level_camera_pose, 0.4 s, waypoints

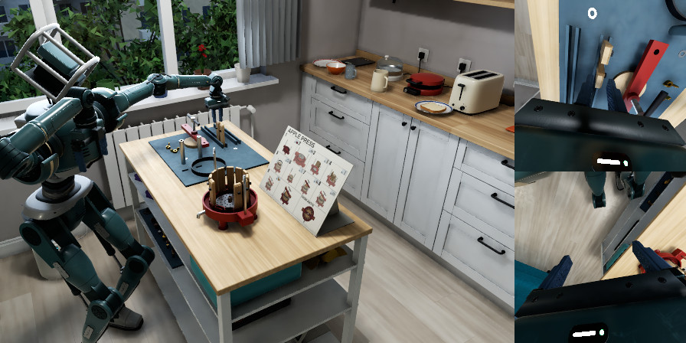R -533 640 1224, -1 100 0, 26 0 97, 110. L -212 854 2070, 1 100 -1, -86 0 -51, 25. Base. Camera 1000, 0 49 87, 100 1 0
R367660556499600500526500597110 L447714768501600499414500449025 B500500500

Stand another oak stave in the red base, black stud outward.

R367660556500600500527500596110 L447720768500600500414500450025
